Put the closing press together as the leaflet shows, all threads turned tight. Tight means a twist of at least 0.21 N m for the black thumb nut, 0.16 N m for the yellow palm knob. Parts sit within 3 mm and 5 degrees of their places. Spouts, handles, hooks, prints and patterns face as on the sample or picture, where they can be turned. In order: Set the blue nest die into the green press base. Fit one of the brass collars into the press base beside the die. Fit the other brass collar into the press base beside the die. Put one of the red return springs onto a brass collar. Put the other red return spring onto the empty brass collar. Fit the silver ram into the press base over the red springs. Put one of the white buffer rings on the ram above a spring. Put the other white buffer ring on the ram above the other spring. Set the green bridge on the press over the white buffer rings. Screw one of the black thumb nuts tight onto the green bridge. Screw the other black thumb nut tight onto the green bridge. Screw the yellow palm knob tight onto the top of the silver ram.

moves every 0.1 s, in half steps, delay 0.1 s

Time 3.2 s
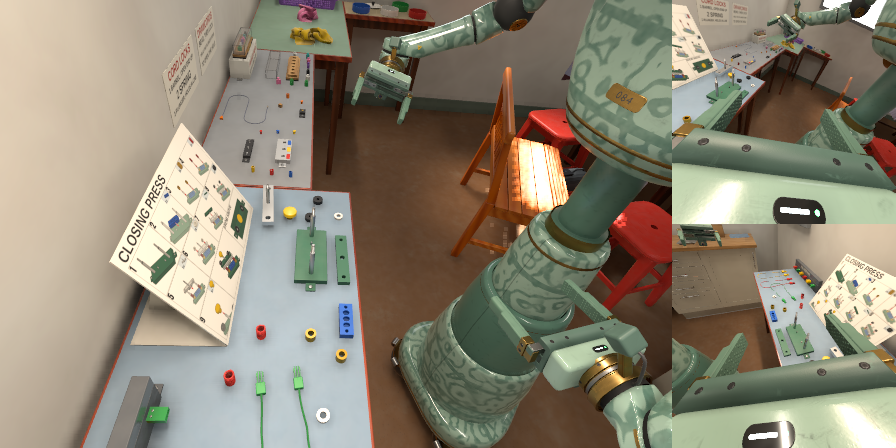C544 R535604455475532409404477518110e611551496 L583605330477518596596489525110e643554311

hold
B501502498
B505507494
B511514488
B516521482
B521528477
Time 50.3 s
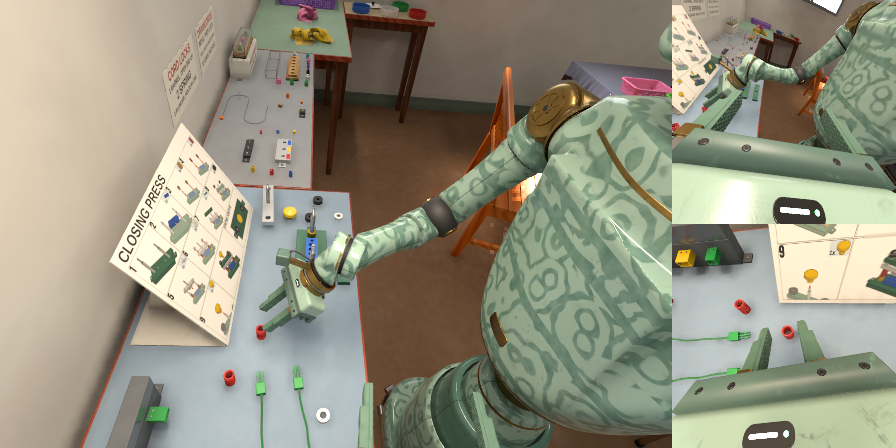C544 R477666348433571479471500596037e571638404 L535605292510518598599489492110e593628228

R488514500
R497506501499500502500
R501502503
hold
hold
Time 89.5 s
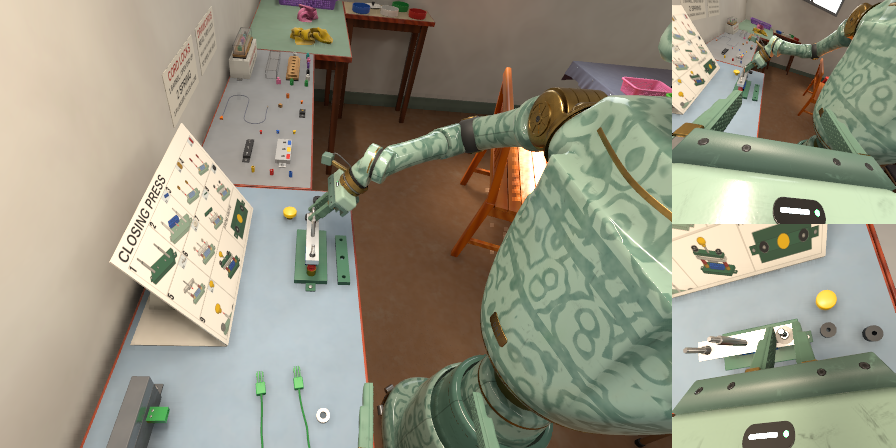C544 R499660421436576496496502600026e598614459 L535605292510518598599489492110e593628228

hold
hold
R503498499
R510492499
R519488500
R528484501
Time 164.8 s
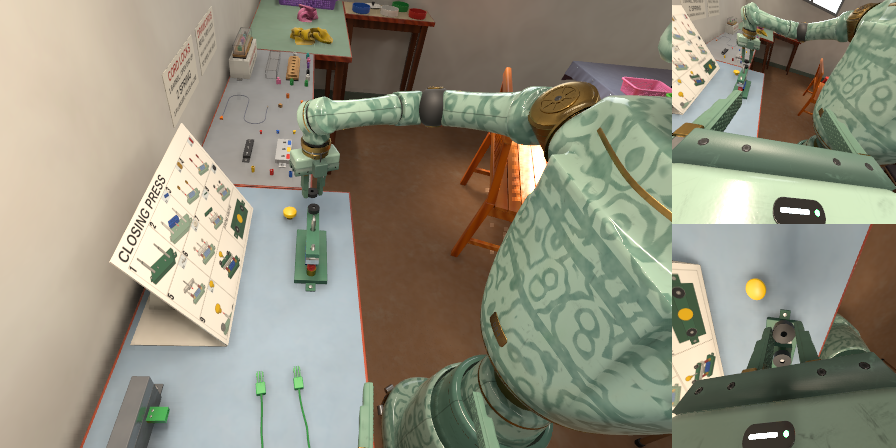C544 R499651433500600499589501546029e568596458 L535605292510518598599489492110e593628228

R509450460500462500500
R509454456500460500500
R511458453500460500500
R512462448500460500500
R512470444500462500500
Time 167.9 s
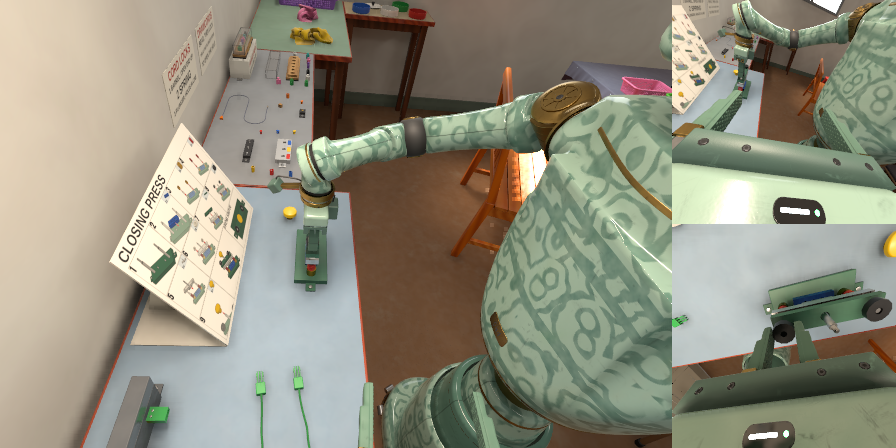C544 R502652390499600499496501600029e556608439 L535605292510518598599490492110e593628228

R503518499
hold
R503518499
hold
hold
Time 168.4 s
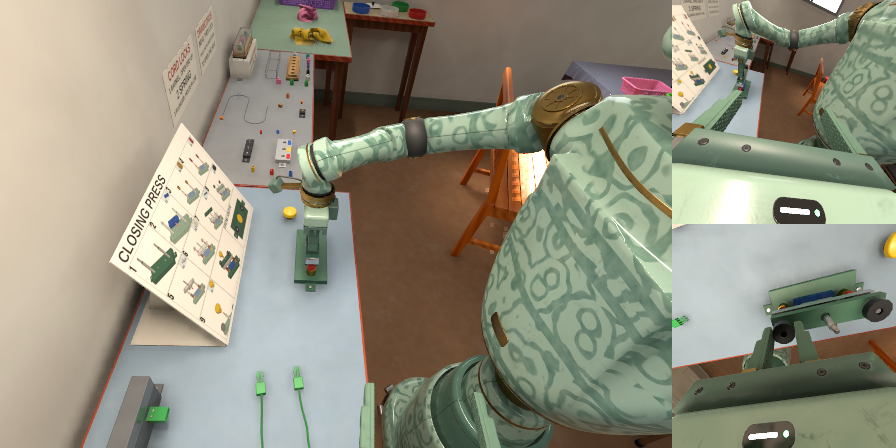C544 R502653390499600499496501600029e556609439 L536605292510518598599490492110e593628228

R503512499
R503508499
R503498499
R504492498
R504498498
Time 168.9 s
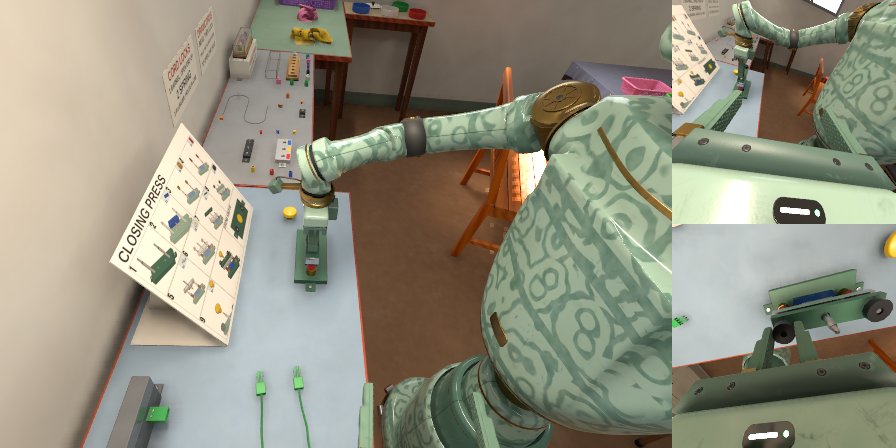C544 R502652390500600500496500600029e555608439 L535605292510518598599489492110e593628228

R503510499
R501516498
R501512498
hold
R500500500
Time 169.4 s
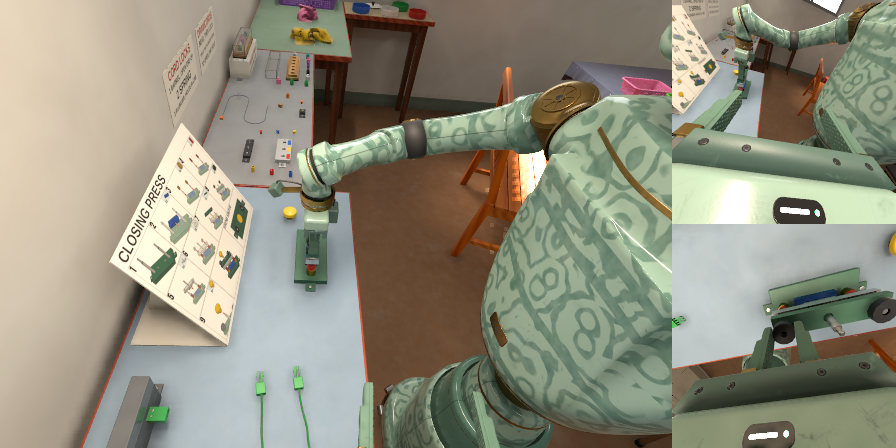C544 R502655390500600500496500600029e556609438 L535605292510518598599489492110e593628228

hold
hold
R498500499499546502500
R498500499499592502500e498496503
R498502499500614500500
R498502499500616500500
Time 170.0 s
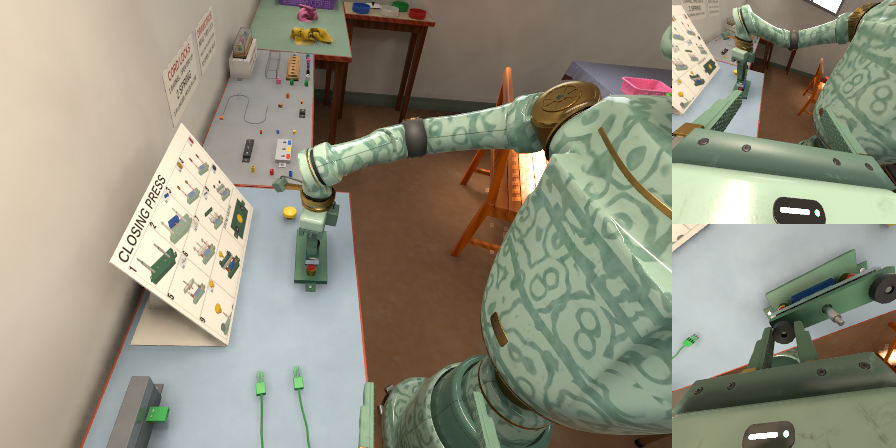C544 R502655390500600500537500593029e556608439 L535605292510518598599489492110e593628228

R498502499499616502500
R498502499500618500500
R498502499500618500500e498494503
R498502499499618502500
R498502499499616502500
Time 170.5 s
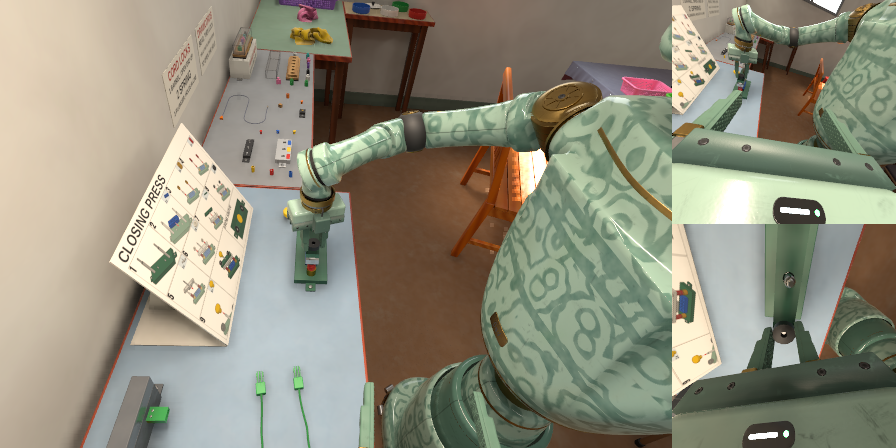C544 R502655390500600500599500515029e555605441 L535605292510518598599489492110e593628228

R498502499500616500500
R498502499500618500500
R498502499499618502500
R498502499499616502500e501494503
R498502499500616500500
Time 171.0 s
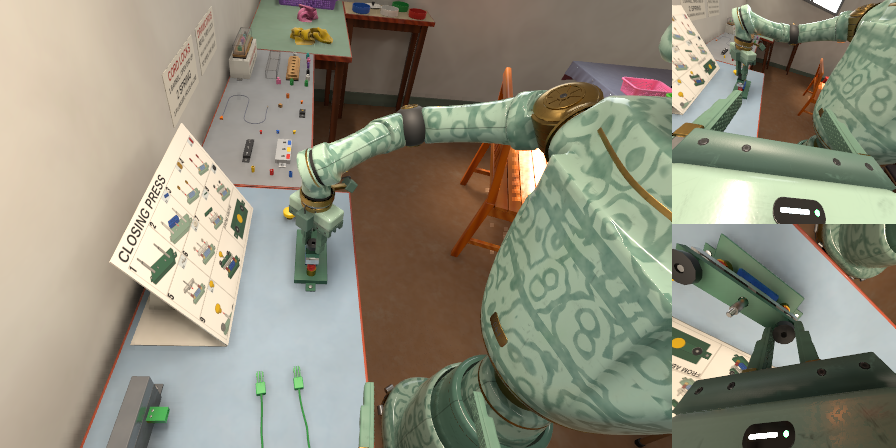C544 R502655390500600500563500422029e554602442 L535605292510518598599490492110e593628228

R498502499500618500500
R498502499500618500500
R498502499500618500500
R498502499500616500500
R498502499500616500500e500494504
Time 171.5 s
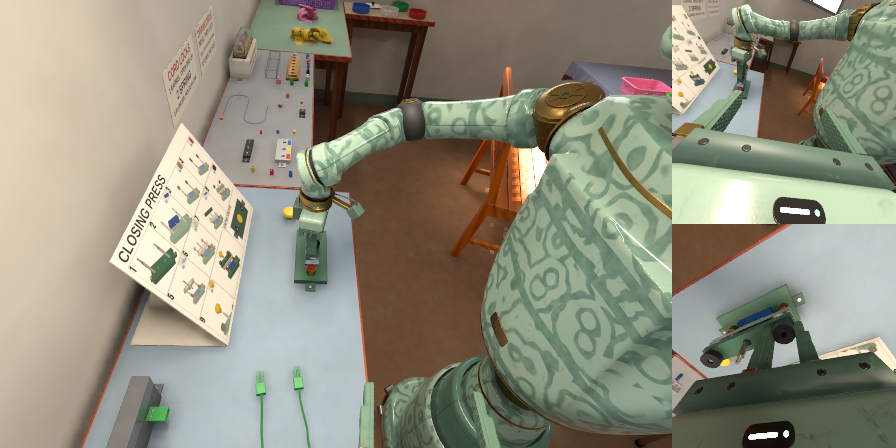C544 R502655390500600499464500407029e553599443 L535605292510518598599489492110e593628228

R498502499500610500510
R498502499500572500509
hold
hold
R502498501499494502500
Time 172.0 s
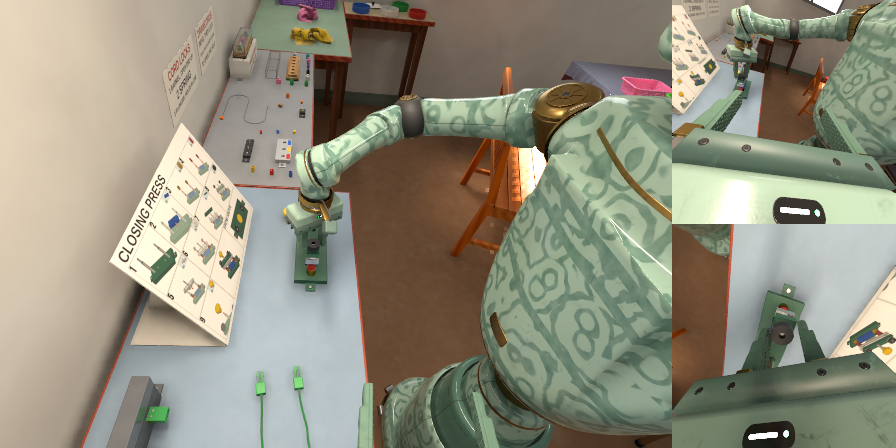C544 R502655390500600499417500445038e552598443 L535605292510518598599489492110e593628228

R502498501500456500500
R502500501500416500500
R501500498500396500500
R503500499500392500500
R500498500500392500500e505516496
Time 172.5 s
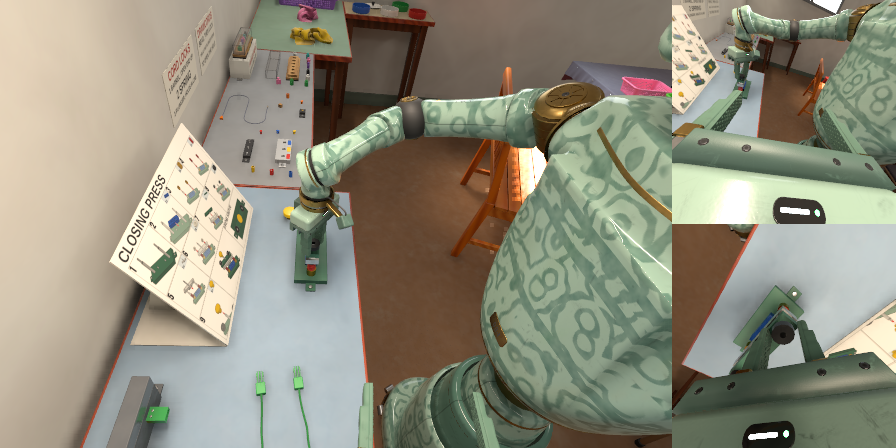C544 R502655390500600499461499408038e553599443 L535605292510518598599489492110e593628228

R500500500500392500500
R500500500500392500500
R500498500499390502500
R503500499499390502500
R503500499502392501500
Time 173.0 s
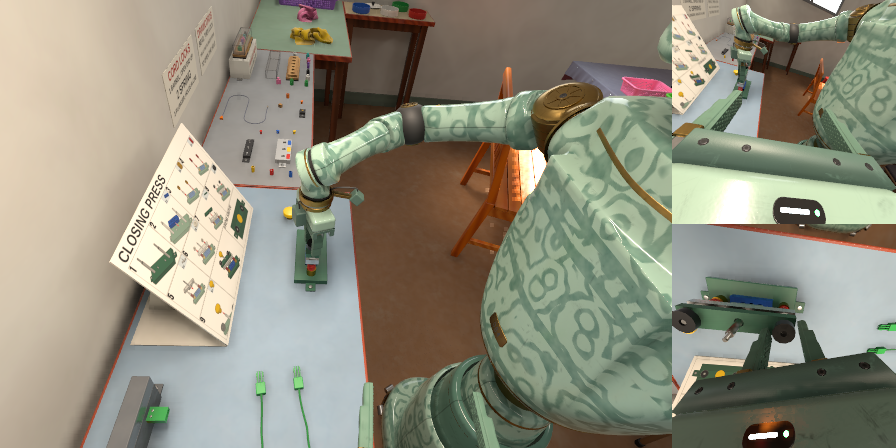C544 R502655390500600499555499416038e554603442 L535605292510518598599489492110e593628227

R500498500502392501500
R500500500500392500500e504514493
R502500501500392500500
R502500501500392500500
R500500500500390500500
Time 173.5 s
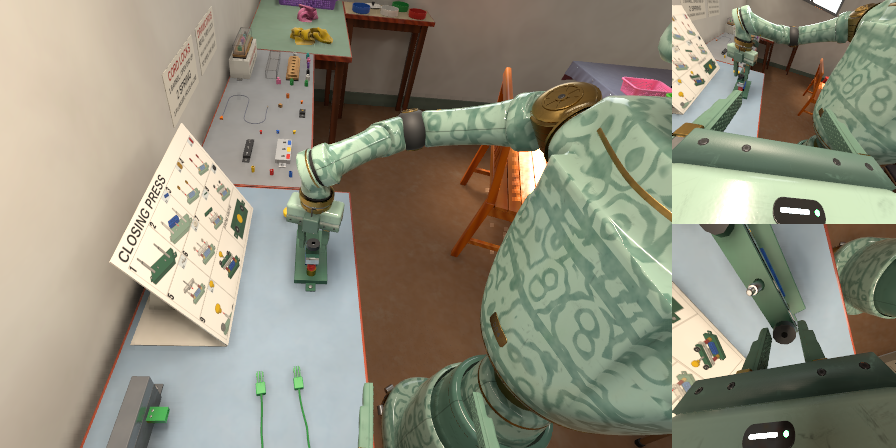C544 R502655390500600499600500498038e555605441 L535605292510518598599489492110e593628228

R501500498500390500500
R500498500499392502500e504514493
R500498500499392502500
R502500501500392500500
R500500500502392501500
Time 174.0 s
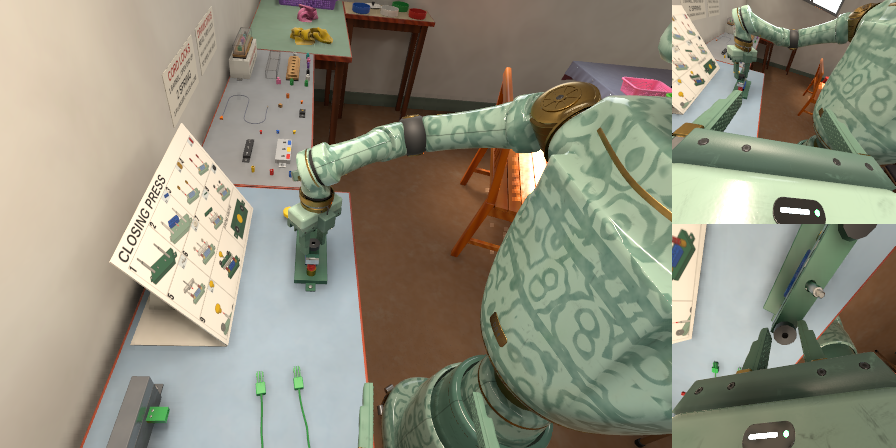C544 R502655390500600499557501582038e556608439 L535605292510518598599489492110e593628228

R500500500500392500500
R503500499500390500500e505516492
R503500499499390502500
R500498500499392502500
R499498502500392500500
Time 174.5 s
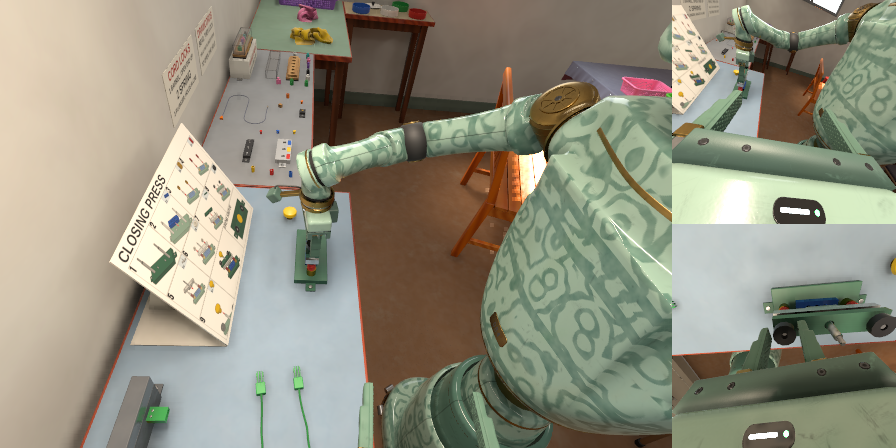C544 R502655390500600499463501593038e557611438 L535605292510518598599489492110e593628228

R500500500502392501500e504514491
R501500498500392500500
R503500499500398500500
R499498502500434500500
hold
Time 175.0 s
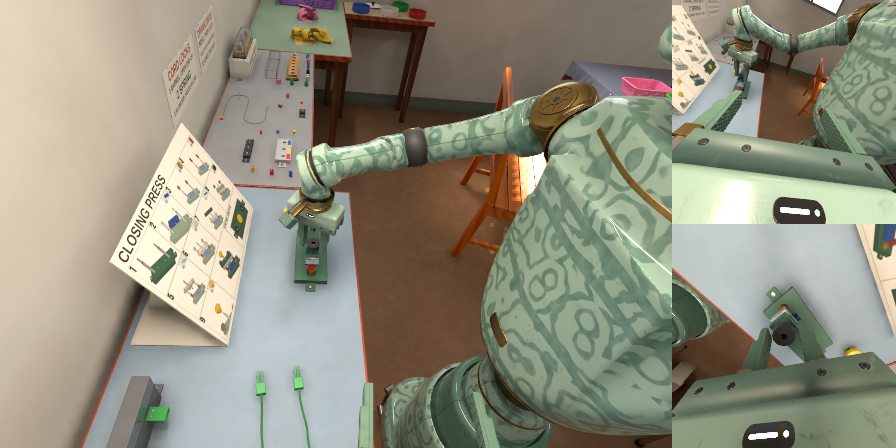C544 R502655390500600499403500526038e557614436 L535605292510518598599489492110e593628227

hold
R503500499500500500487
hold
hold
hold
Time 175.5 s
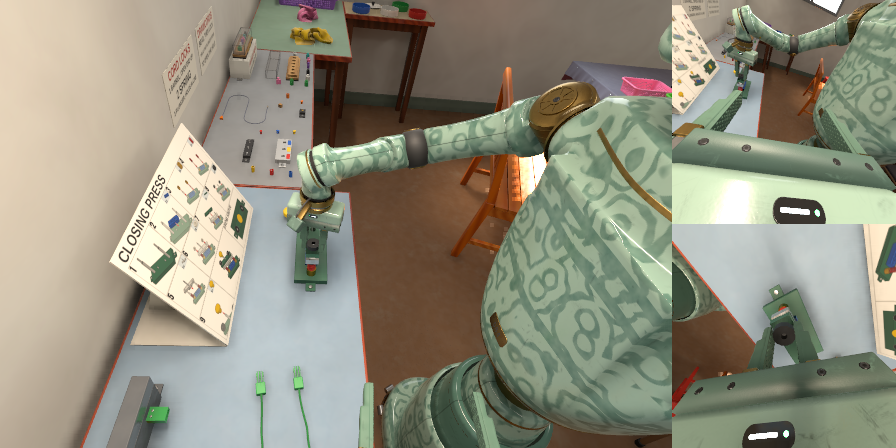C544 R502655390500600499402500521028e557614436 L535605292510518598599489492110e593628227

R499498502500508500496
R499498502500548500500e500498500
R499500502500588500500
R499500502500610500500
R500500500500616500500
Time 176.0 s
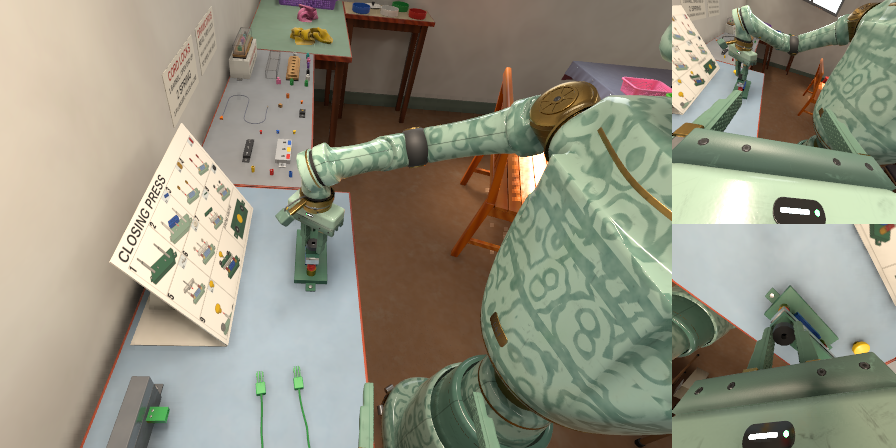C544 R502655390500600499426501567028e557613437 L535605292510518598599489492110e593628228

R500500500500616500500
R500500500500614500500e497492505
R500500500500614500500
R500500500500616500500
R501500498500616500500
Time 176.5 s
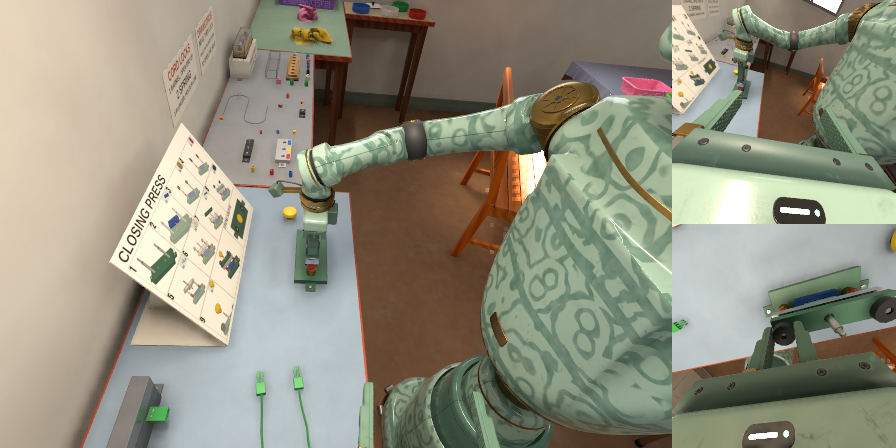C544 R502655390499600499520501598028e556609439 L535605292510518598599489492110e593628228

R501498498500616500500
R501498498500614500500e496492502
R501498498500614500500
R501498498498616499500
R499500497498616499500
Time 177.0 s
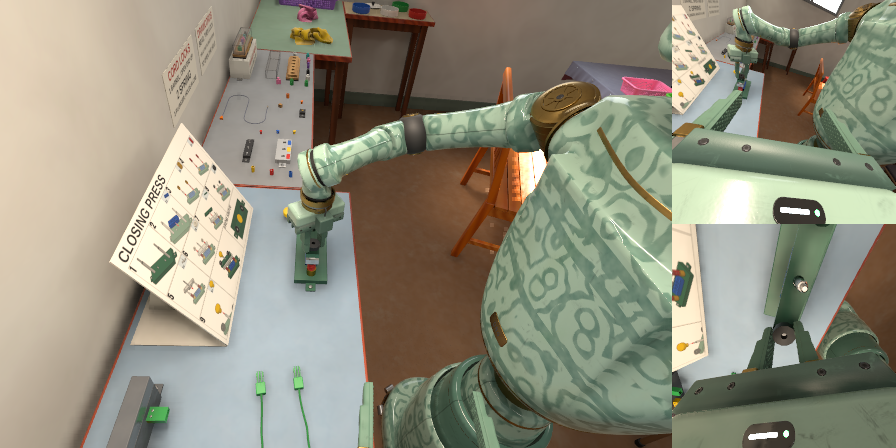C544 R502655390499600499595501532028e555606440 L535605293510518598599489492110e593628228

R499500497498614499500
R499500497500614500500
R499500497500616500500e497494501
R499500497500616500500
R498500499498616499500
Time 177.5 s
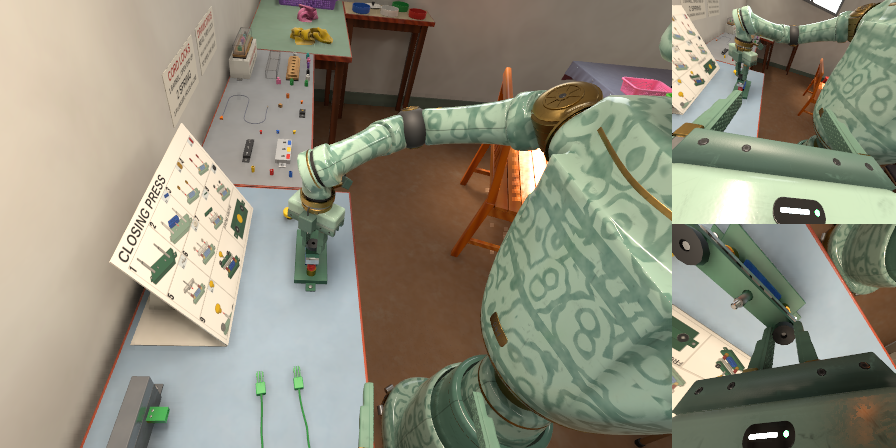C544 R502655390499600500576500435027e554603441 L535605292510518598599489492110e593628228

R498500499498614499500
R498498499500614500500
R498498499500616500500
R498498499500616500500
R498498499500614500500e499496502
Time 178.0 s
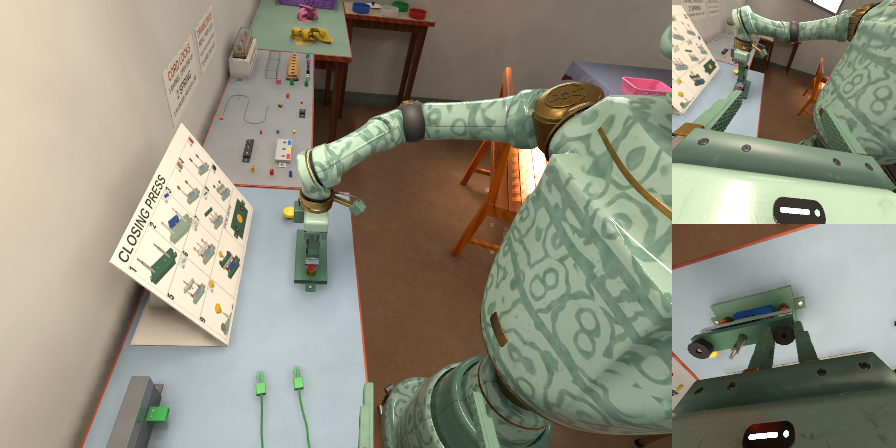C544 R502656390500600500483500401027e553600442 L535605292510518598599489492110e593628228

R498498499499614502500
R498498499499616502500
R498498499500616500500
R498498499500608500500
R498498499499570502500
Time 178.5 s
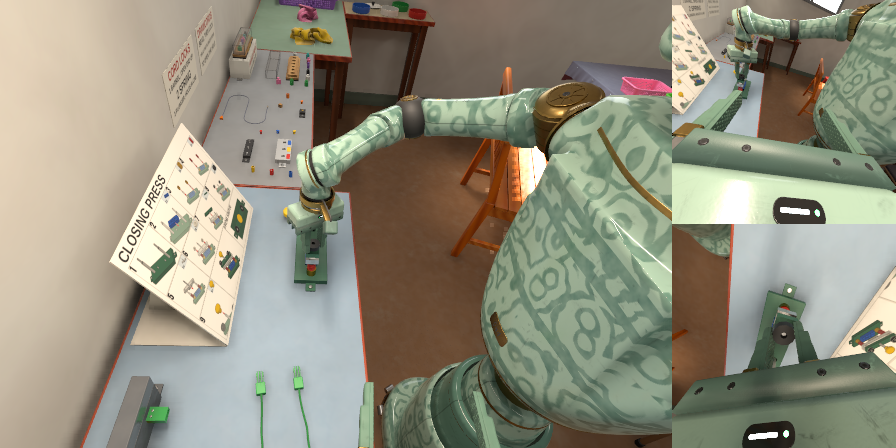C544 R502656390500600500407500463027e552598443 L535605292510518598599489492110e593628228

hold
R498498499500504500500
hold
hold
R498498499499500502511
hold
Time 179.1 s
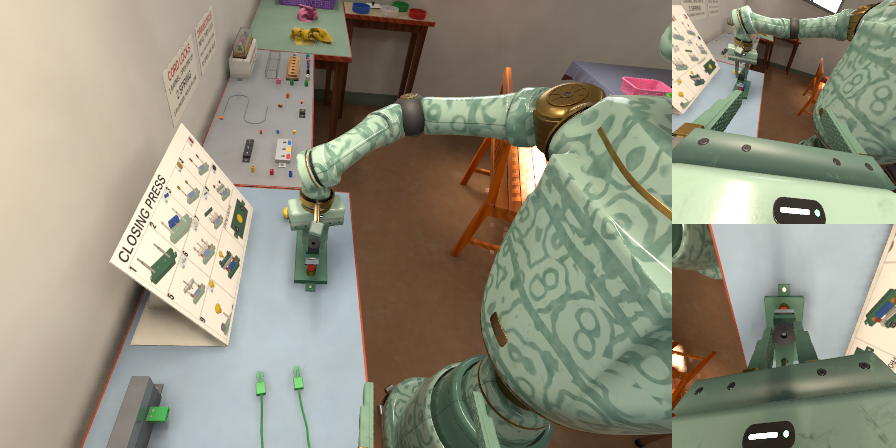C544 R502656390500600499403500474028e552597443 L535605292510518598599489492110e593628228

hold
hold
R503500499500492500500
R503500499500454500500
R500500500500412500500
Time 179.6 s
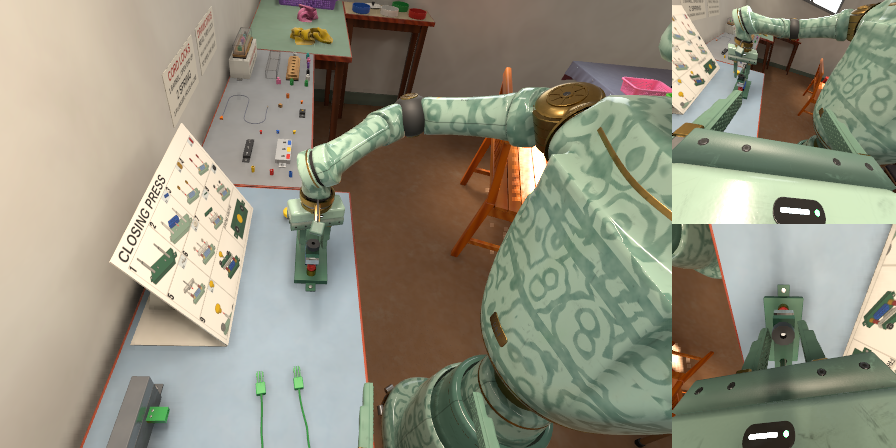C544 R502656390499600499407499462038e552598443 L535605292510518598599489492110e593628228

R500500500500390500500
R502500501502386501500e505516496
R502498501502386501500
R502498501500388500500
R500500500500388500500
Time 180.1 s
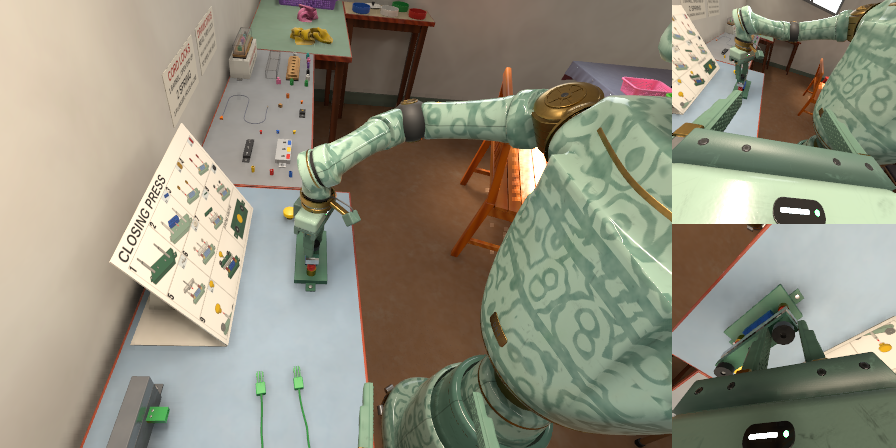C544 R502655390500600499482499402038e553601443 L535605292510518598599489492110e593628228

R500500500500386500500
R500500500500386500500
R503498499500386500500
R503500499500386500500e504516493
R500500500502386501500
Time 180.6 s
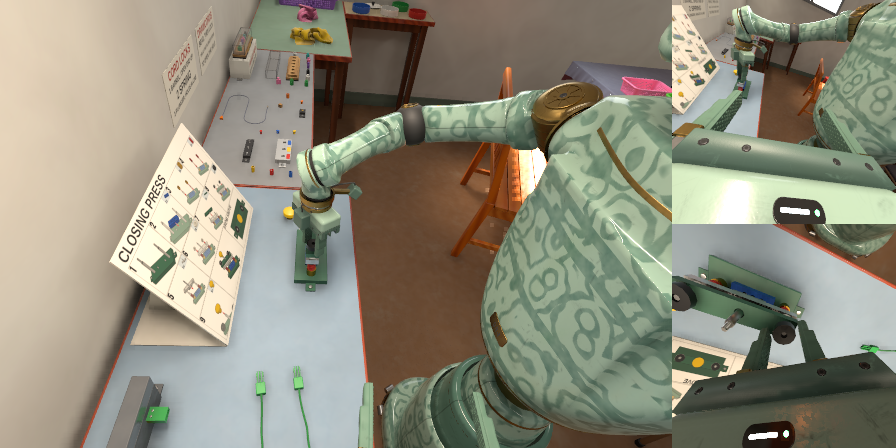C544 R502655390500600499575499434038e554603442 L535605292510518598599489492110e593628228

R500500500500388500500
R500498500500386500500
R500498500500386500500
R500500500499386502500
R502500501499388502500e506516494
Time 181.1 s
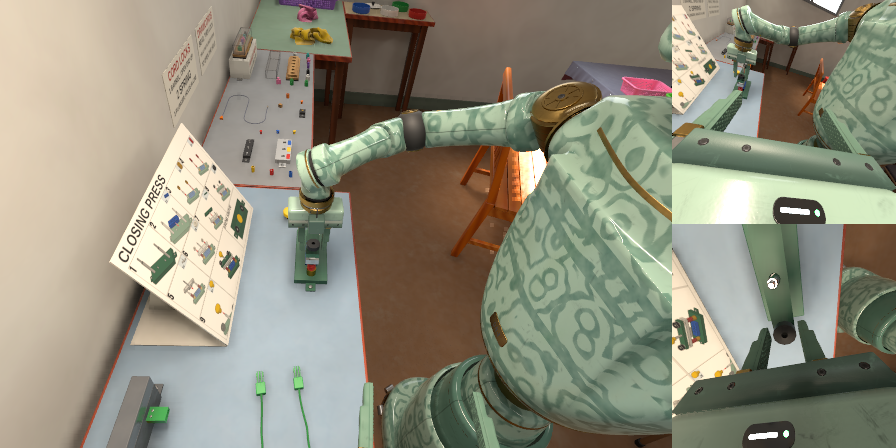C544 R502656390500600499596500529038e555606440 L535605292510518598599489492110e593628228

R503500499500388500500
R500498500502386501500
R500498500502386501500
R502500501500386500500e507514493
R502500501500386500500
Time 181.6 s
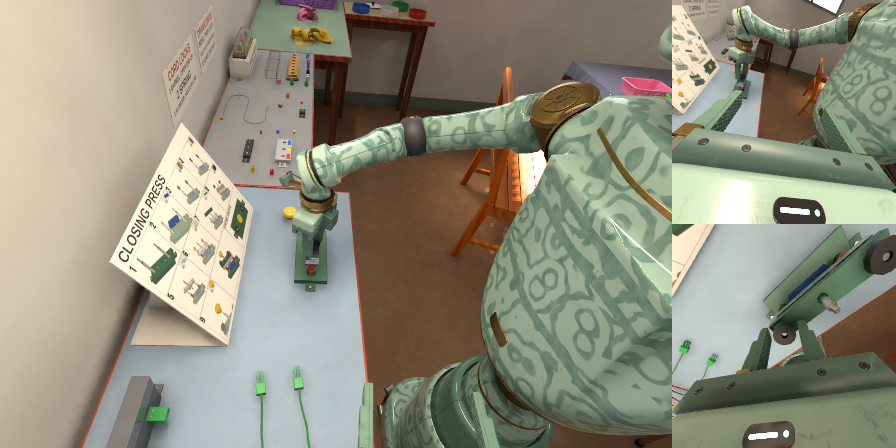C544 R502655390500600500525500597038e556609439 L535605292510518598599489492110e593628228

R500500500500386500500
R500498500499386502500
R500500500500388500500e504516493
R500500500500388500500
R500500500500386500500
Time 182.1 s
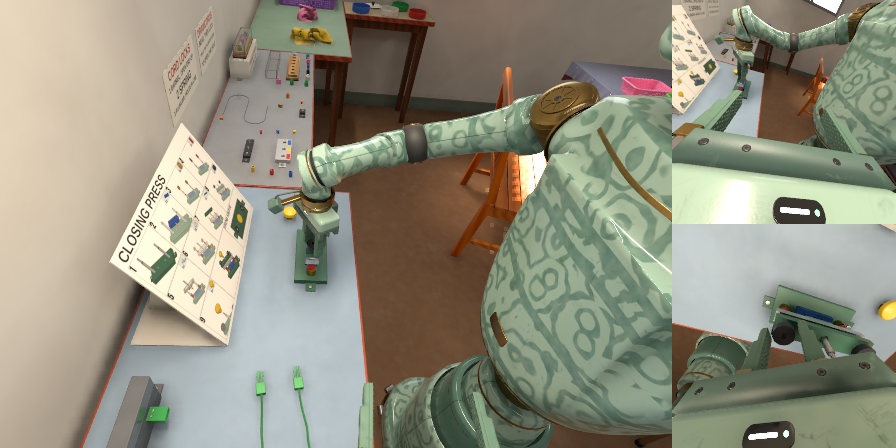C544 R502656390500600499431500572038e557613437 L535605292510518598599489492110e593628227

R500498500500394500500
R503500499500432500500
R502498501500474500500
hold
R500498500500500500486
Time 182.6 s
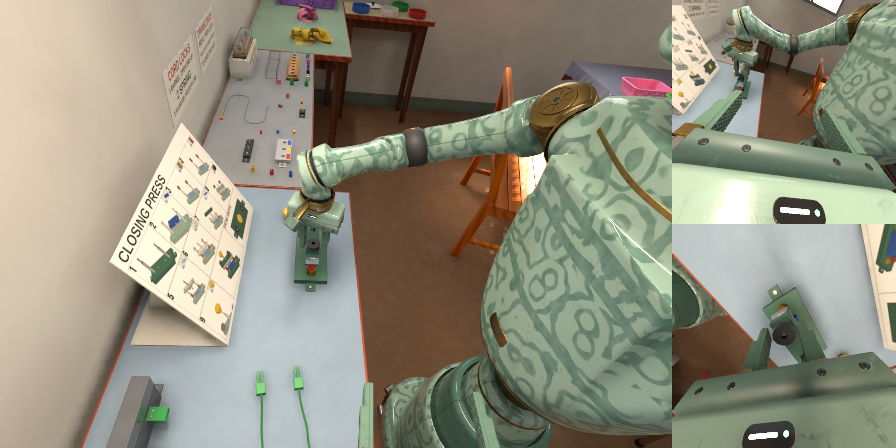C544 R502655390500600499404500529038e557613436 L535605292510518598599489492110e593628227

hold
R500500500
hold
R500500500500508500495
R500500500500546500500e503500499
R500500500500588500500
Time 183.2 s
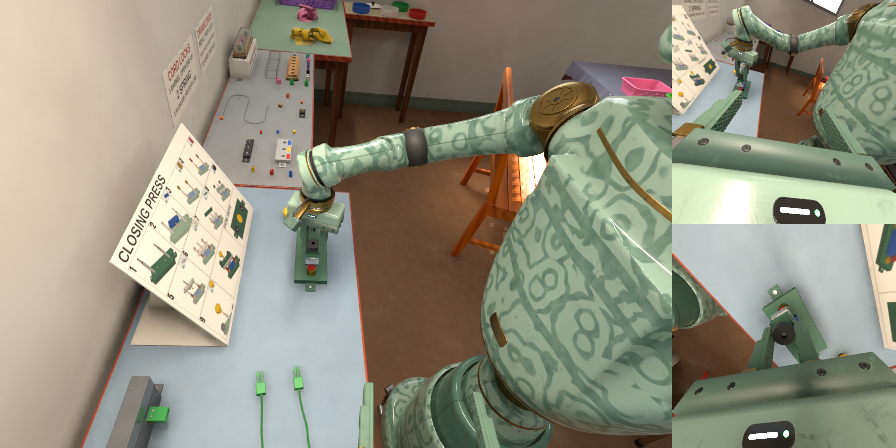C544 R502655390500600499406500534029e557613436 L535605292510518598599489492110e593628228

R500500500500610500500
R500500500500614500500
R500500500500616500500e497492508
R500500500500616500500
R500500500500616500500
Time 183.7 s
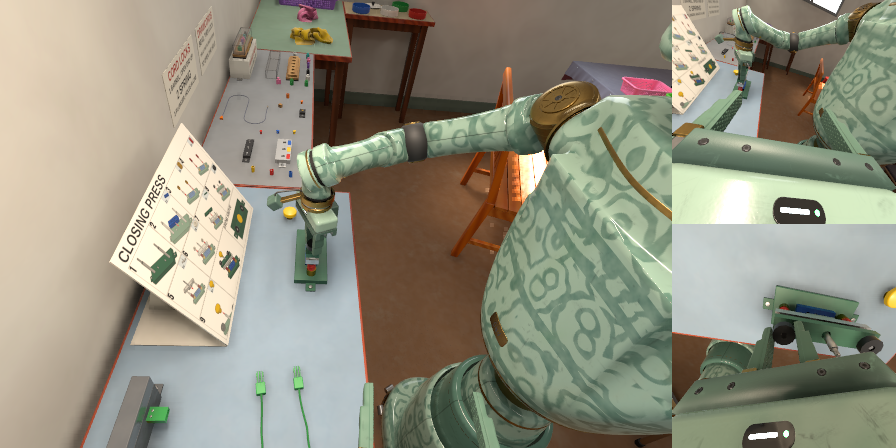C544 R502656390500600499476501597029e556611438 L535605292510518598599489492110e593628228

R500500500500614500500
R500500500500614500500
R500500500500616500500e498492503
R500500500500616500500
R500500500500614500500
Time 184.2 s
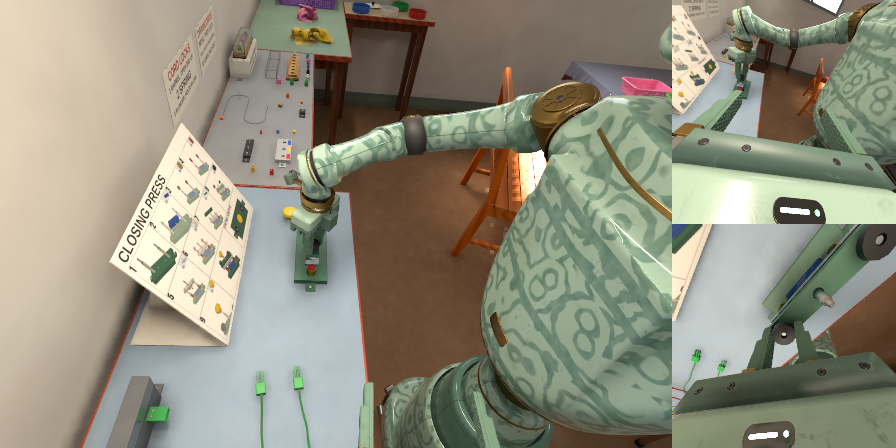C544 R502656390500600499572501570029e556607440 L535605292510518598599489492110e593628228

R500500500500614500500
R500500500500616500500
R500500500500616500500e496494502
R500500500500614500500
R500500500500614500500
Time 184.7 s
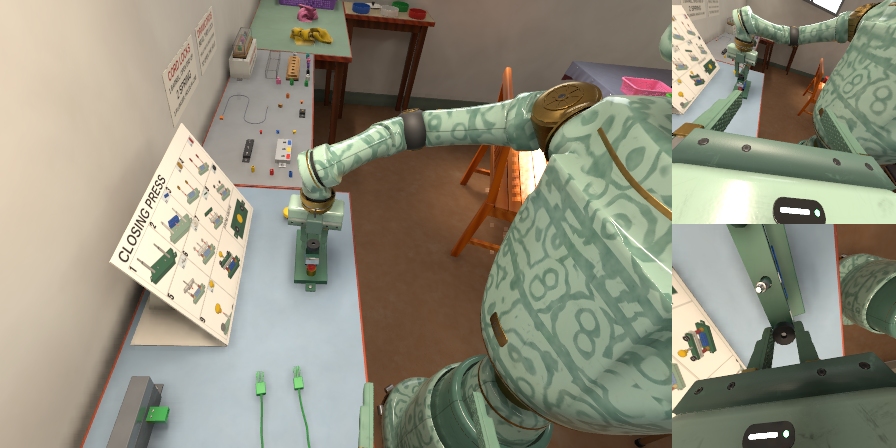C544 R502656390499600500597500474029e555605441 L535605292510518598599489492110e593628228

R500500500498616499500
R500500500498616499500
R500500500500616500500
R498500499500614500500
R498500499498614499500e499494502
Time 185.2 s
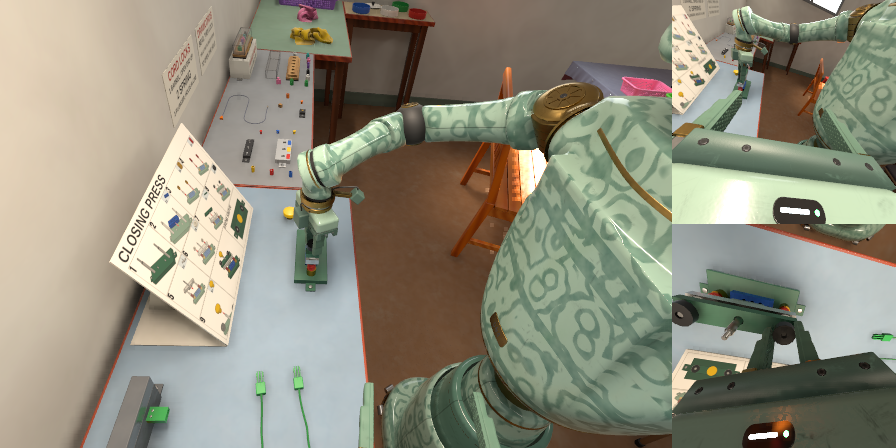C544 R502656390499600500527500404029e553601442 L535605292510518598599489492110e593628227

R500500500500616500500
R500500500500616500500
R500500500500614500500
R500500500500614500500
R500500500500616500500
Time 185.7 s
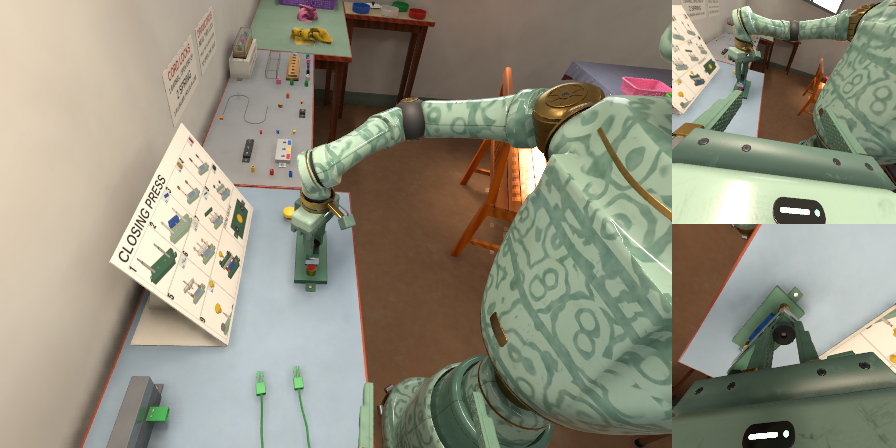C544 R502656390500600500431500427029e552598443 L535605292510518598599489492110e593628228

R500500500500608500500e499496502
R500500500500568500500
R500500500500528500500
hold
hold
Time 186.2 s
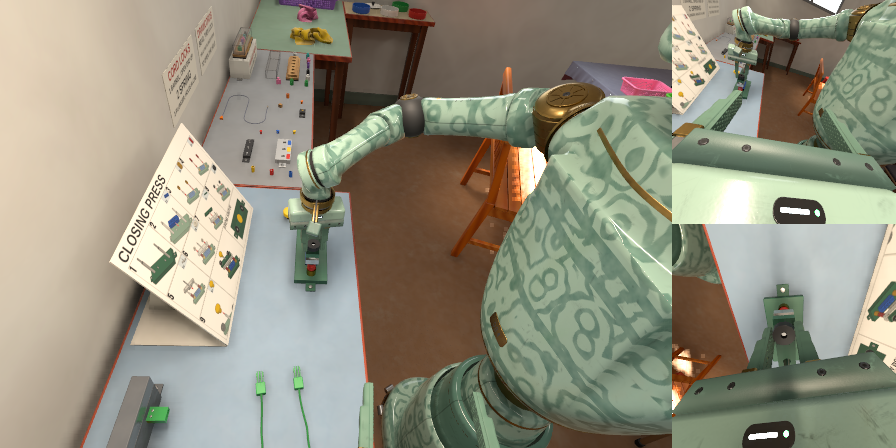C544 R502656390500600499402500482029e552598443 L535605292510518598599489492110e593628228

R500500500500498500510
R500500500500498500509
hold
hold
R501498498500492500500
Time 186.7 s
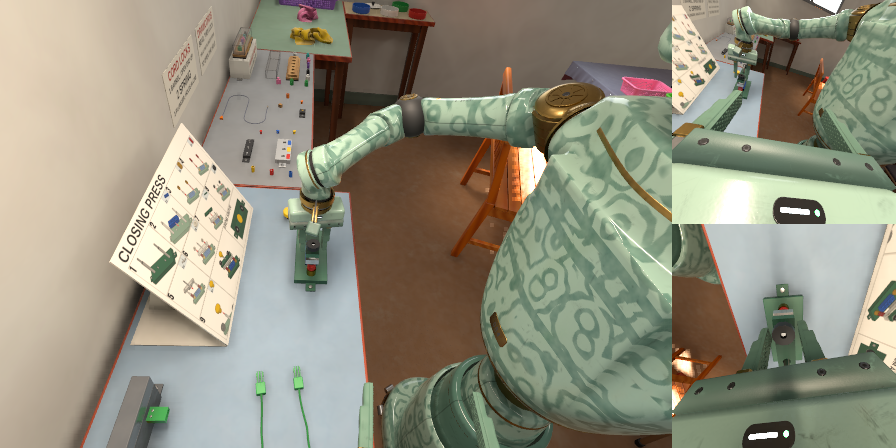C544 R502656390500600500402500481038e552598443 L535605292510518598599489492110e593628228

R501498498500454500500
R500500500500412500500
R502500501500390500500
R502500501500386500500
R500498500500386500500
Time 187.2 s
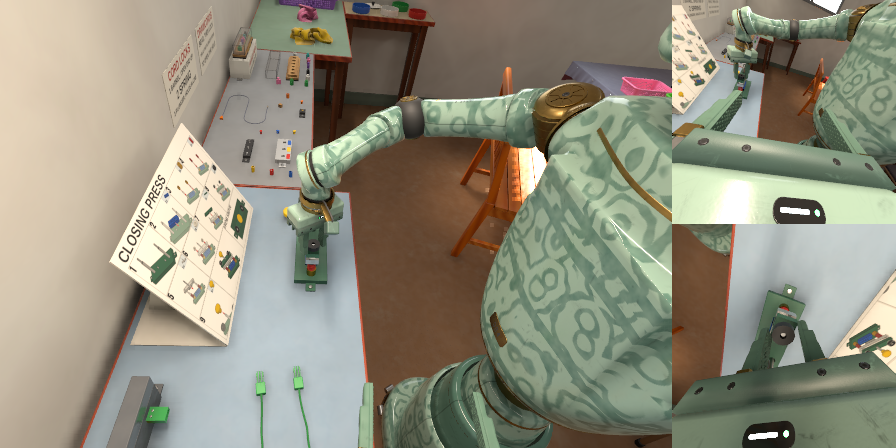C544 R502656390500600499431499427038e553599443 L535605292510518598599489492110e593628228

R500498500500386500500
R500500500500384500500e506516494
R502500501500384500500
R502500501500386500500
R501500498500386500500
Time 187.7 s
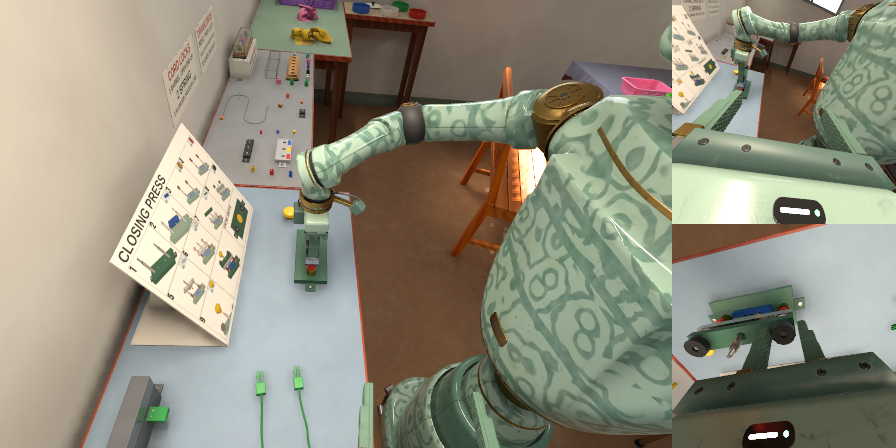C544 R502656390500600499528500404038e554602442 L535605292510518598599489492110e593628228

R501500498500384500500
R500498500500384500500
R500498500499386502500e505516496
R502500501499386502500
R502500501500384500500
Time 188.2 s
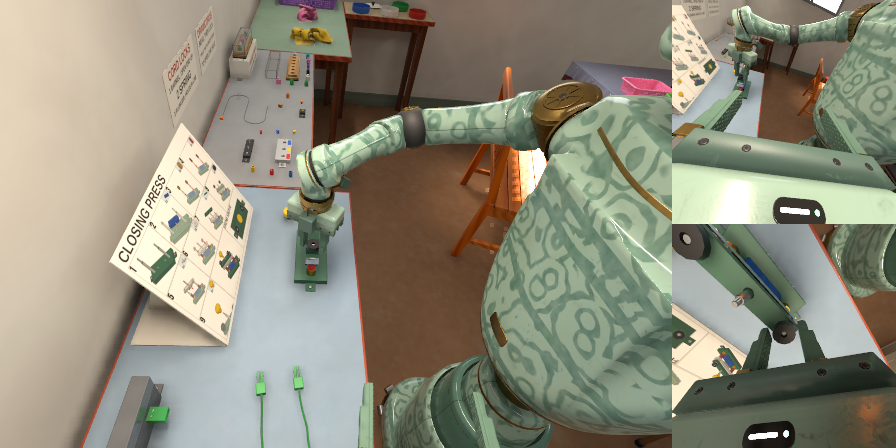C544 R502656390500600499597500475038e555605441 L535605292510518598599489492110e593628227

R500498500502384501500
R500500500502386501500
R500500500500386500500
R500500500500384500500e505516492
R502500501500384500500
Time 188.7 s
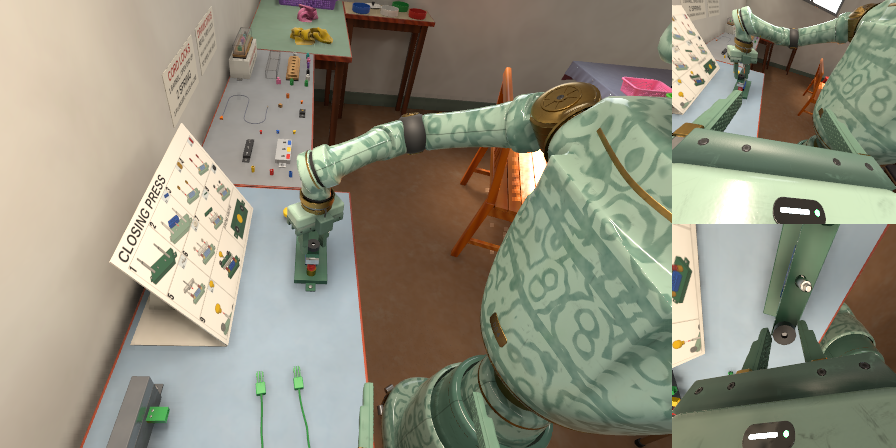C544 R502656390500600499571500570038e555608439 L535605292510518598599489492110e593628227

R502498501499386502500
R500498500499386502500
R501500498500384500500
R500500500502384501500e505516489
R500498500500386500500
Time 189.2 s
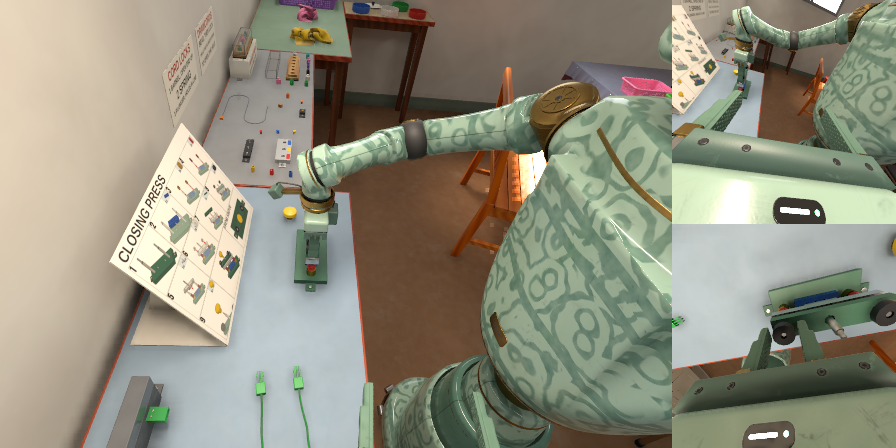C544 R502656390500600499475501597038e557611438 L535605292510518598599489492110e593628228

R502500501500386500500
R500500500500384500500
R500500500500392500500
R500498500500432500500e504512493
R502498501500474500500
